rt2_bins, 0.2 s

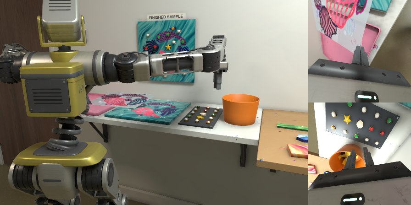R 367 -595 154, -4 0 -100, 98 21 -4, 24. L 399 64 71, 55 -16 -82, -79 22 -57, 0. Base. Camera -869 -394 416, 96 8 -27, 8 -100 -2

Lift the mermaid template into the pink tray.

0 137 142 126 127 123 134 198 142 159 128 128 128 125 255 128 128 128
